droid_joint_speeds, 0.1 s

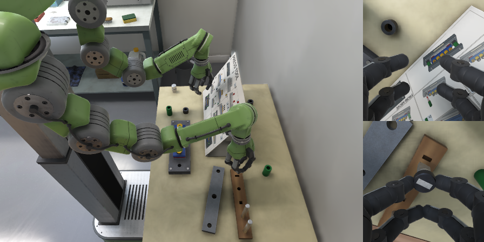R joints -13 19 20 65 127 125 117, 586 -126 118, 9 -15 -98, 86 50 0, 18, tips 18 -16 147, 18 19 147, -18 4 143, -18 -6 143. L joints 12 -11 41 84 115 153 -35, 452 278 149, 0 0 -100, 75 66 0, 33, tips 19 25 147, 18 -24 146, -18 -24 147, -18 24 146. Torso joints 832. Base. Camera 413 -567 927, -5 64 -77, 100 2 -5

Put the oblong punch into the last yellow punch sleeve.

[-0.30, -0.66, 0.50, 0.53, -0.53, 0.73, -0.28, 0.97, 0.000, 0.000, 0.000, 0.000, 0.000, 0.000, 0.000, 0.000, 0.000, 0.000, 0.000, 0.000, 0.00, 0.00, 0.00, 0.00, 0.00, 0.00, 0.00, 0.74, 0.000, 0.000, 0.000, 0.000, 0.000, 0.000, 0.000, 0.000, 0.000, 0.000, 0.000, 0.000, 0.000, 0.000, 0.000, 0.00]
